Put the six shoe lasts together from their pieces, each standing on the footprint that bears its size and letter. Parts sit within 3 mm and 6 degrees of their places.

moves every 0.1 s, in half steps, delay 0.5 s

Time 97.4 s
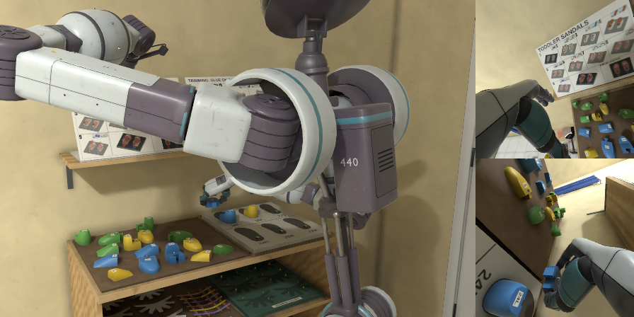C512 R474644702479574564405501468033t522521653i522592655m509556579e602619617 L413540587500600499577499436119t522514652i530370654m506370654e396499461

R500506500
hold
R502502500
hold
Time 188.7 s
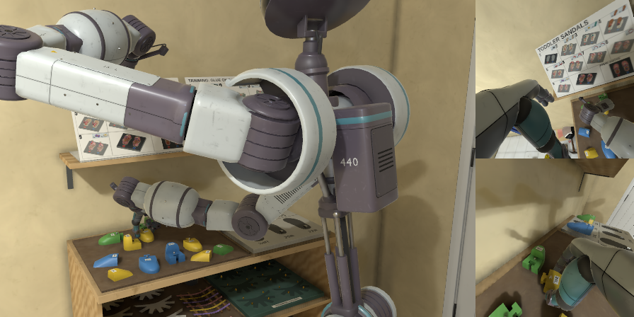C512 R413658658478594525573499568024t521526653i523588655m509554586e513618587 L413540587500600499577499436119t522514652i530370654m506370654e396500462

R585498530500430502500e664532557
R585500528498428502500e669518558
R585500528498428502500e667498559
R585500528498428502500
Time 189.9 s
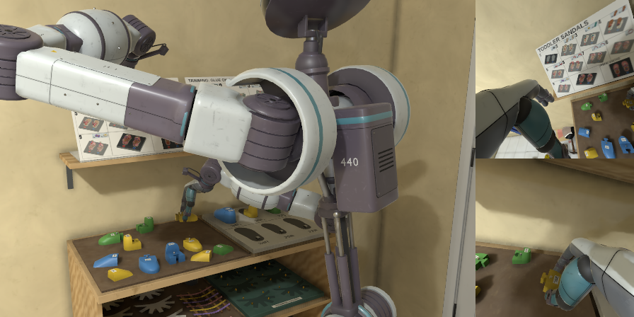C512 R452646670468594490468500595024t522526653i523588655m509555579e586622617 L413539587500600499577499436119t522514652i530370654m506370654e396500462

R500538502
R500524500
R502512500
R502504500
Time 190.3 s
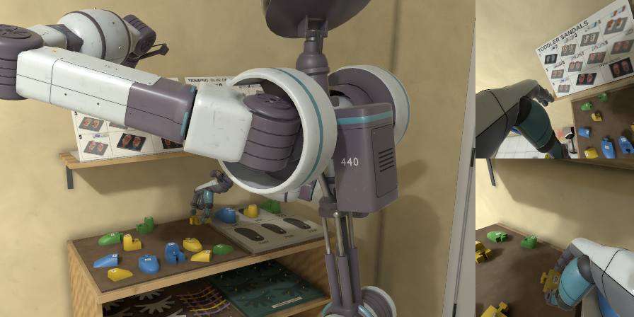C512 R463652673473594479437500578024t522527653i523588655m509555579e602614623 L414539587500600499577499436119t522514652i530370654m506370654e396499462

hold
hold
hold
hold
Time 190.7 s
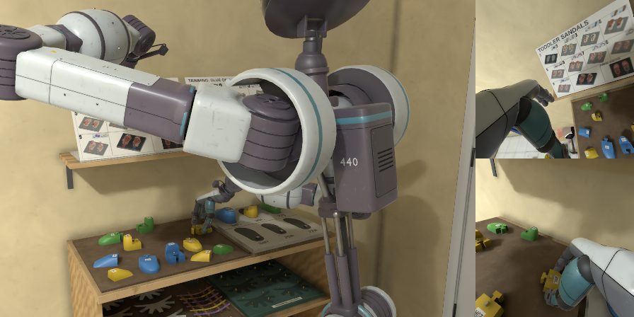C512 R464661674473594478436500577024t522526653i523588655m509555579e602615622 L413539587500600499577499436119t522514652i530370654m506370654e396499462

R500502500t502513498i501487498
R500504500t500499500i500499500
Ri500501500
R500502500
Rt500499500
R500496500i500501500
R500478500t500495500i500505500m500500501
R498456500i499506499m500499506
R486440501498500502500t500497500i499504499m500500507
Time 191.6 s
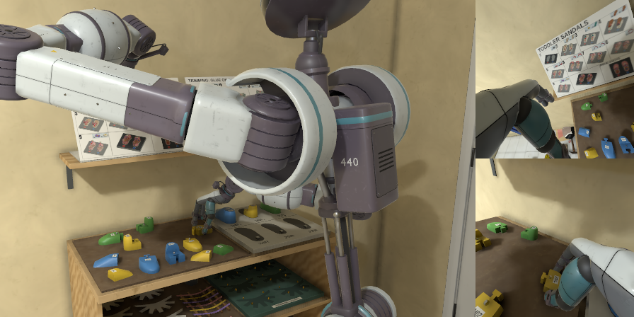C512 R464662674473594478436500577027t522525653i523590655m509555579e602615622 L413540587500600499577499436119t522514652i530370654m506370654e396499462

R469440498497500505500t499500500i499501500m500500507
R434454499493502507500m500500507
R402472499490504510500m500499506
R377488496489506515500i500499500
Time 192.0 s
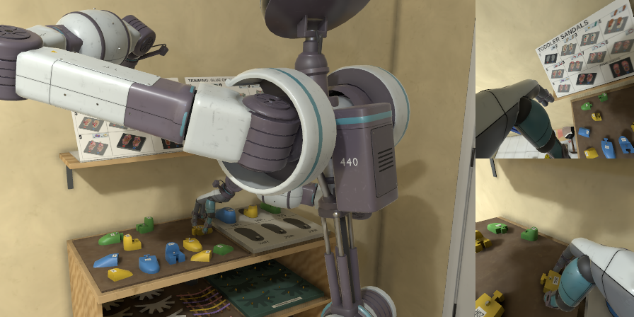C512 R464659674473594478436500577032t522522653i523593655m509555580e603615622 L413540587500600499577499436119t522514652i530370654m506370654e396500462

R369498496489508515500m500500502
R369502498491508516500
R375500507491506516500
R396500523494504511500
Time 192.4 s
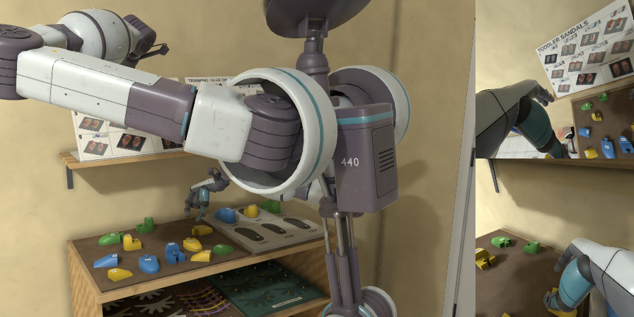C512 R455648673469592475437500578034t521521653i522595655m509554590e597614624 L414539587500600499577499436119t522514652i530370654m506370654e396499462

R420502540497504507500
R450506547499504504500
R473510538
R490508522
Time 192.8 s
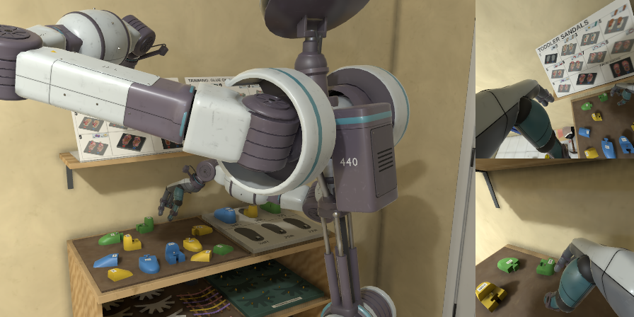C512 R428647672459586469440500580033t521521653i522595655m509554592e573618622 L413540587500600499577499436119t522514652i530370654m506370654e396499462

hold
hold
hold
hold
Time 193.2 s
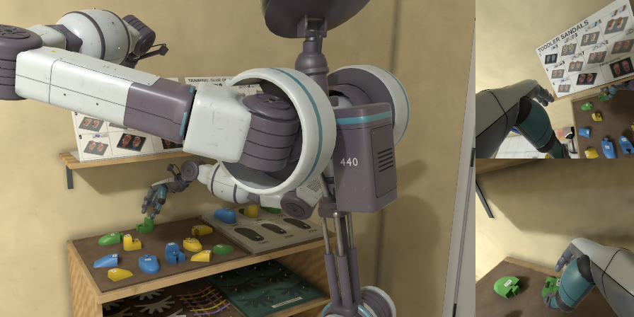C512 R413648680455583466441501581033t521521653i522595655m509554592e555614622 L413540587500600499577499436119t522514652i530370654m506370654e396499462

hold
R500502502
hold
hold
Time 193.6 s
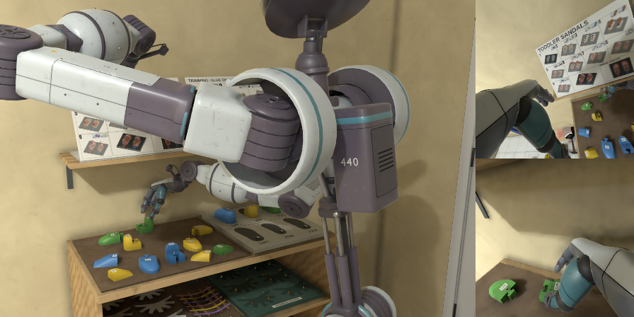C512 R412648681454583467442500581033t521521653i522595655m509554592e553613622 L413539587500600499577499436119t522514652i530370654m506370654e396499462

hold
R500514500502500500500
R500528498
R502544498502500498500
R502546500
R500542500
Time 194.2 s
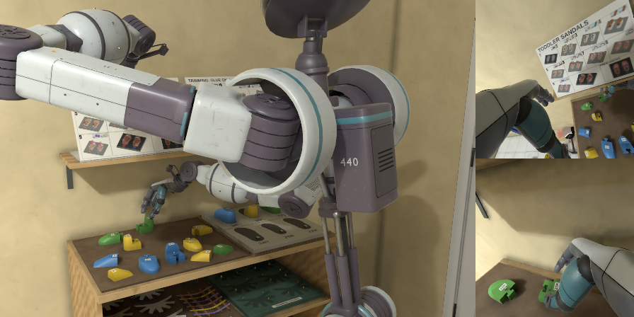C512 R412648682454583467442500581033t521521653i522595655m509554592e553613622 L413539587500600499577499436119t522514652i530370654m506370654e396499462

R500530498
R500514500
hold
hold
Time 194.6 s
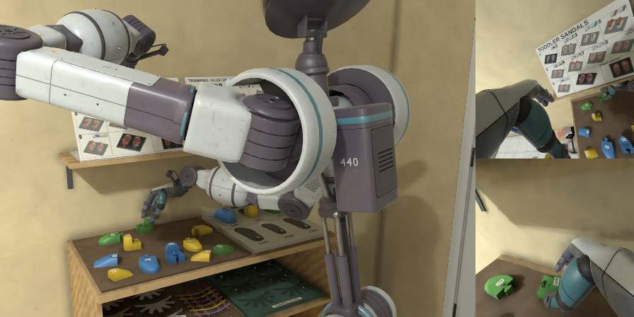C512 R412655681455584468442500581033t521521653i522595655m509554592e552614621 L413540587500600499577499436119t522514652i530370654m506370654e396500462

hold
hold
hold
R500498498
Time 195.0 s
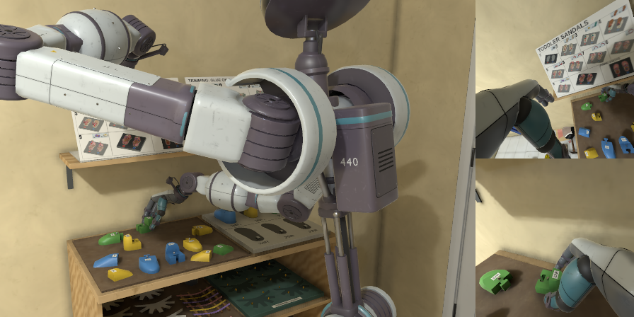C512 R412660681455584468442500581033t521521653i522595655m509554592e552616619 L413539587500600499577499436119t522514652i530370654m506370654e396499462

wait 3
Rt500503500i500496500
Rt500507500i500493500
Rt500510500i501490500
Rt500511500i501494500
Rt500499500i500499500
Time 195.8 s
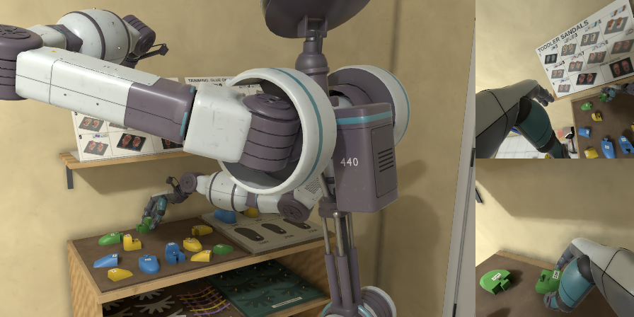C512 R412660681455584468442500581033t521521653i522595655m509554592e552616619 L413539587500600499577499436119t522514652i530370654m506370654e396499462

Rt500507498i501490498m500500499
Rt502516496i503480495m500499496
Rt502524494i504475493
Rm500500496
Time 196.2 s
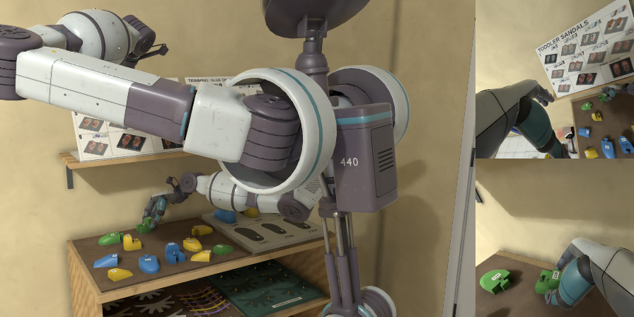C512 R412660681455584468442500581024t521527653i522588655m509554592e552616619 L413539587500600499577499436119t522514652i530370654m506370654e396499462

Rt502525494i503475493m500500496
Rm500500496
Rm500500496
hold
R500488500t503525494m500500496e504494509
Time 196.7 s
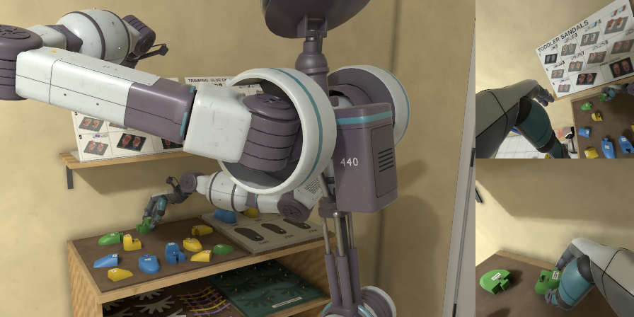C512 R412660681455584468442500581022t521528653i523586655m509554589e552616619 L413540587500600499577499436119t522514652i530370654m506370654e396499462

R500468500
R506448491500504500500
R516442470500508500500m500501498
R534446444500516498500
